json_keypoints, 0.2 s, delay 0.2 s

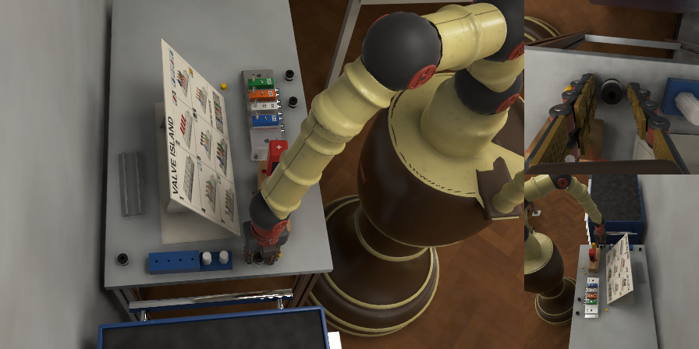R 491 199 29, 0 0 -100, 99 13 0, 38. Base. Camera 616 617 1280, -11 -45 -89, -99 10 7
{"arm": {"points": [490.3, 198.9, 149.5, 462.3, 195.0, 29.4, 519.4, 202.6, 29.6]}, "base": [0.0, 0.0, 0.000]}

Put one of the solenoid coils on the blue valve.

{"arm": {"points": [490.9, 199.0, 149.5, 471.7, 196.1, 29.5, 510.9, 201.5, 29.6]}}
